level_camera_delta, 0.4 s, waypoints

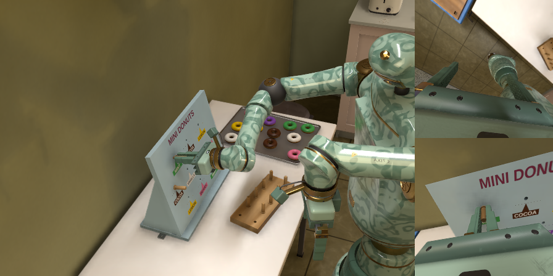R -122 1024 1278, -89 26 38, 39 0 92, 11. L 198 844 781, 0 100 0, -1 0 100, 110. Base. Camera 1279, -2 60 80, 100 4 0

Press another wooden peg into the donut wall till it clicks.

R490504504500500500489 L500500500 B500500500
